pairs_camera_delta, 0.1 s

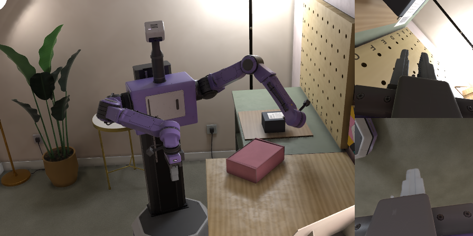R -11 243 1684, 9 90 42, 25 39 -89, 0. L 573 -33 2093, 14 -17 97, -59 -81 -6, 20. Base. Camera 1063, -8 -90 -42

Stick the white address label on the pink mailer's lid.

R: position x=+0 y=+0 z=+0 rotation rx=+0.1 ry=+0.0 rz=+0.0 | L: position x=+29 y=-13 z=+37 rotation rx=+12.2 ry=-15.3 rz=+20.2 | base forward=+0 left=+0 turn_left=+0.0
